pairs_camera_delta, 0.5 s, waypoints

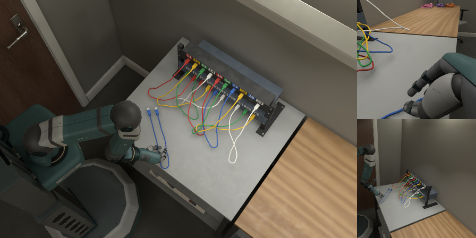R -72 134 1713, 42 -23 87, 81 54 -25, 3, tips 13 33 124, 19 58 127, 6 43 74. Base. Camera 2480, -1 -38 -92

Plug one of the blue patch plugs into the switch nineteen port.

position x=-48 y=-156 z=+76 rotation rx=+12.5 ry=-1.2 rz=-19.6 grip=-1 thumb thumb_x=+2 thumb_y=+3 thumb_z=+0 index index_x=-2 index_y=+1 index_z=-1 middle middle_x=+0 middle_y=+0 middle_z=+0 | base forward=+0 left=+0 turn_left=+0.0
